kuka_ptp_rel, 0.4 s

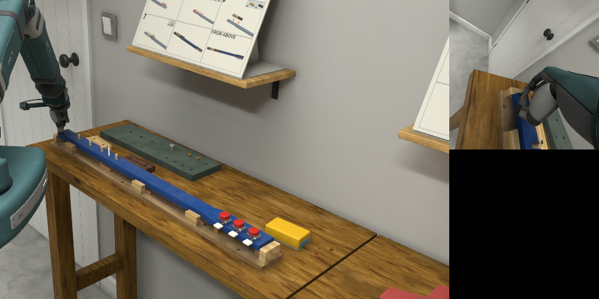R joints -92 54 85 -3 -8, 27 690 920, 8 12 -99, -14 98 11, 1, tips 18 35 106, 19 57 108, 7 45 63. Torso joints 709. Base. Camera 486 -856 1547, 3 92 -39, 100 -1 5

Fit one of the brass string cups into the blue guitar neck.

PTP_REL {A1 -0.15, A2 0.08, A3 -0.03, A4 -0.05, A5 0.11}
GRIP(0.0)
